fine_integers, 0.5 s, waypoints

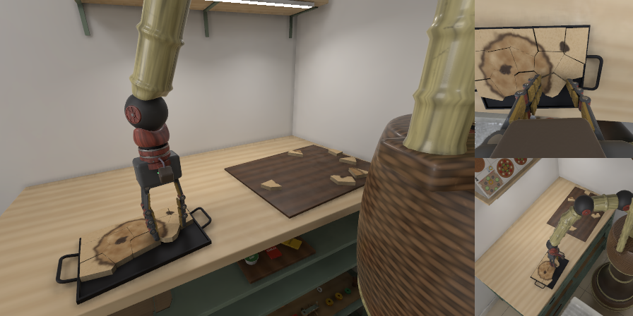R 234 565 40, 0 0 -100, 52 -85 0, 57. Base. Camera -232 392 385, 93 -1 -36, -3 -100 -5
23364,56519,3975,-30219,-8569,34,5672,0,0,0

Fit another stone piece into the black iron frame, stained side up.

23362,56562,3730,-30191,-8708,19,6688,26,-16,0
